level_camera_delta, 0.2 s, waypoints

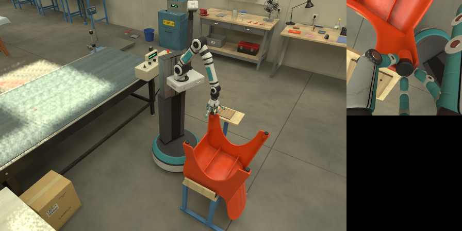R 365 1350 1755, 0 100 0, -55 0 83, 42, tips 0 -29 146, 111 -36 131, 17 23 146, -17 24 147, -111 -36 131. Base. Camera 1840, 0 62 78, 100 0 0

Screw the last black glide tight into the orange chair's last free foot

R500500500500497500499t500501500i502500498m500500500r500500500l498499498 B500500500
